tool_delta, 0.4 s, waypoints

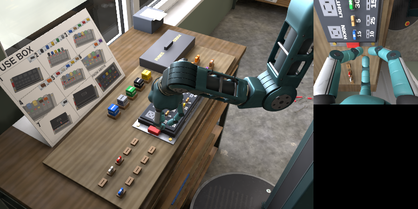R 19 666 583, -1 100 -1, 50 0 -87, 14, tips 0 -16 152, 13 8 152, -13 8 152. Base. Camera 756, -1 71 70, 100 1 0

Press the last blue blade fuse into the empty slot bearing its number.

R370568510499501500501t500500500i500500500m499500500 B500500500
